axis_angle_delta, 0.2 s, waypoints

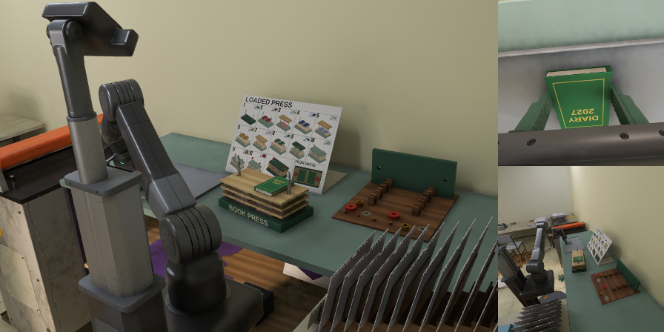R 399 591 20, 25 -1 -97, 0 100 -1, 73. Base. Camera -685 -765 760, 73 56 -39, 59 -81 -7

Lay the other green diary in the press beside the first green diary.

position: 0.6 -0.8 4.0; rotation: 0.21 -0.41 -0.89 0.6; gripper: 6.4
base: 0.0 0.1 0.0
